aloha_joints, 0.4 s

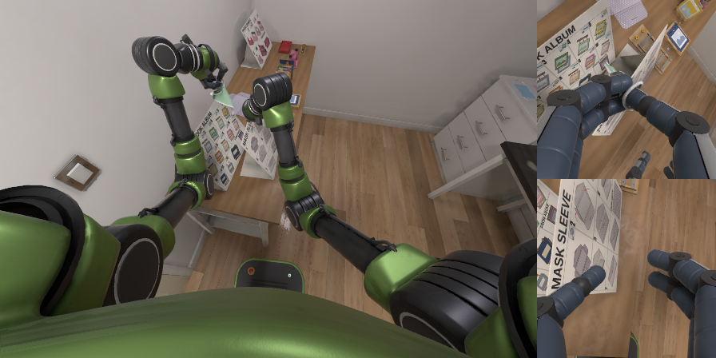R joints -32 37 106 13 -105 107, 624 65 395, 59 -16 -79, 9 -96 26, 40, tips 0 -29 145, 12 28 147, -12 28 147. L joints 10 39 119 41 -96 131, 675 236 501, 62 0 -79, 45 -82 35, 0, tips 0 4 142, 12 -3 144, -12 -5 145. Torso joints 672. Base. Head 6 60. Camera 98 1 861, 50 5 -87, 10 -99 0
[0.183, 0.685, 2.072, 0.722, -1.673, 2.291, 0.00, 0.000, 0.004, 0.142, 0.012, -0.003, 0.144, -0.012, -0.005, 0.145, -0.556, 0.648, 1.855, 0.219, -1.840, 1.874, 0.31, 0.000, -0.029, 0.145, 0.012, 0.028, 0.147, -0.012, 0.028, 0.147, 0.672, 0.000, 0.000, 0.000, 0.102, 1.048]

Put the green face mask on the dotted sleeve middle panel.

[0.170, 0.687, 2.079, 0.710, -1.678, 2.297, 0.00, 0.000, -0.011, 0.133, 0.012, 0.008, 0.138, -0.012, 0.009, 0.138, -0.547, 0.641, 1.871, 0.229, -1.845, 1.875, 0.31, 0.000, -0.029, 0.145, 0.012, 0.027, 0.146, -0.012, 0.028, 0.147, 0.672, 0.004, -0.021, 0.037, 0.102, 1.048]
